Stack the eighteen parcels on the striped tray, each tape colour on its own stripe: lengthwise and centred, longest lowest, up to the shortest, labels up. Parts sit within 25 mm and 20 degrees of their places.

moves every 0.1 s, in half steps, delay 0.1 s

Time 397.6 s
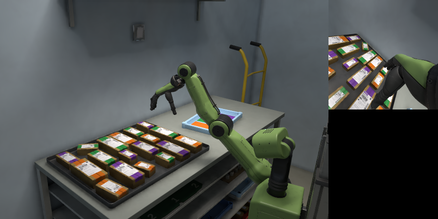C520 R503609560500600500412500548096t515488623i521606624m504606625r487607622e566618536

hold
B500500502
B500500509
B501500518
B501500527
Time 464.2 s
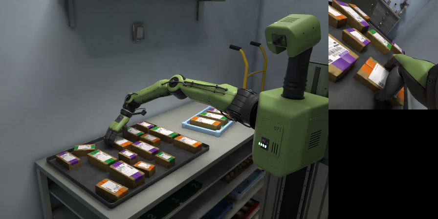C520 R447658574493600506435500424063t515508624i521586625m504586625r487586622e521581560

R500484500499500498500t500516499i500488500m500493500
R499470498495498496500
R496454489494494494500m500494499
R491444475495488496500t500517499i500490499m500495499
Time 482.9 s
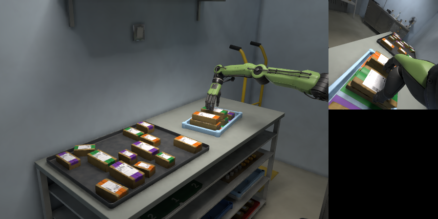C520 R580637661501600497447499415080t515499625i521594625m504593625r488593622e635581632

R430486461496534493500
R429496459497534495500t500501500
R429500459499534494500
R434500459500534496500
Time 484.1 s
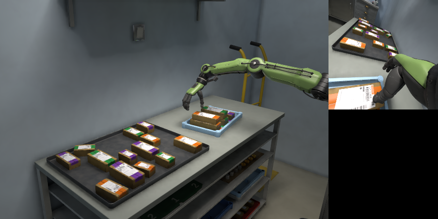C520 R548633642507599491410503457081t515499625i521595625m504595625r488595622e625571623

R500500500
hold
hold
B506500505
B516500513
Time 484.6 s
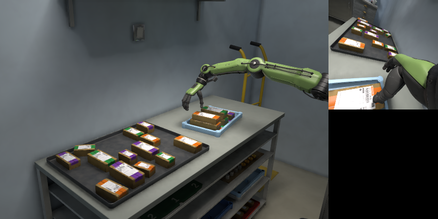C520 R547633641507599491409503458081t515499625i521595625m504595625r488595622e625571623

B529501524
R493502492 B540501534
B549502541
B556502546
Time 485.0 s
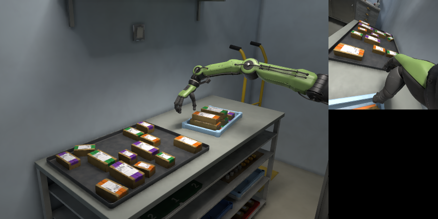C520 R536633629507599491411502454081t515499625i521595625m504595625r488595622e611571611

B562503550
B566503553
R498500497 B568504555
B566504553
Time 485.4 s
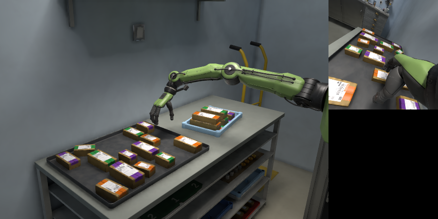C520 R499633583509599492420502440081t515499625i521595625m504595625r488595622e579571580

B564503550
B558503545
B552503541
B543502534
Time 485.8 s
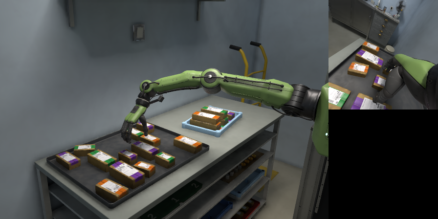C520 R475633539510599494429503430081t515499625i521595625m504595625r488595622e551571543

B532501523
R504496507 B520501515
R505496509 B509501507
hold
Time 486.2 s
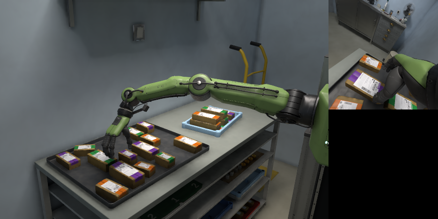C520 R461633505511599495436503423081t515499625i521595625m504595625r488595622e539571521

hold
hold
hold
R501516502 B500500500
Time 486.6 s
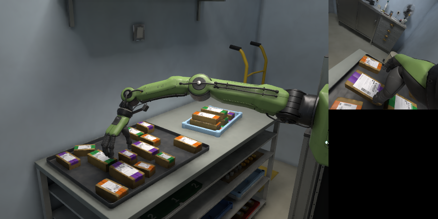C520 R461633505511599495436503423081t515499625i521595625m504595625r488595622e539571521

R501532506502502503500
R503550510503502505500
R504558507502502508500
R504558503502504508500
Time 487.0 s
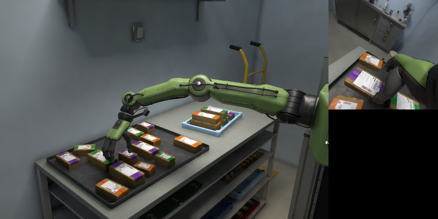C520 R461639506509600496435502424081t515499625i521595625m504595625r488595622e539572523

R503552498504504507500
R503544496504502507500
R503536498504500507500
R502526499503502505500
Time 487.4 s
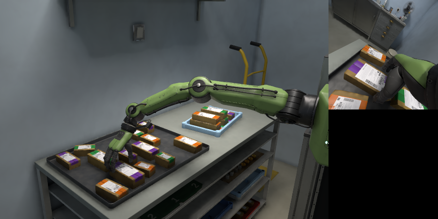C520 R461650506503600498433501425081t515499625i521595625m504595625r488595622e540574526

R502518499502502503500
R501508497501500502500
hold
hold
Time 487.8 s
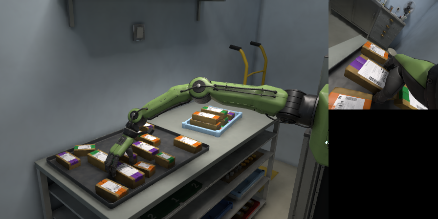C520 R462655506500600500433500426081t515499625i521595625m504595625r488595622e541575527

R500500500
Rt500504500i500495500m500496500r500496500
Ri500494500m500495500
Rt499504500i500494500m500495500r500495500
Rt499504500i500494500m500495500r500495500
